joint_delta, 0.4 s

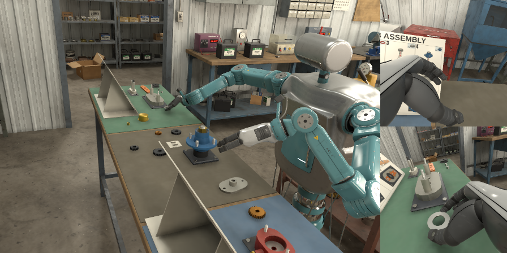R joints 74 83 -87 91 22 -70 168, 497 -688 28, 70 -34 -63, -43 -90 0, 23, tips 16 19 124, 15 72 126, 6 44 64. L joints 61 43 -21 118 57 -79 80, 563 176 234, 23 -73 -64, -96 -29 0, 70, tips 15 -4 125, 21 -90 126, 4 -90 125. Torso joints 260. Base. Camera 1005 925 657, -34 -85 -40, -94 35 6

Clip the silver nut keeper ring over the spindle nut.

R507574525651487531438486t500509499i500491499m500502499 L500500500500500500500501t500500500i500500500m500500500 B500500500
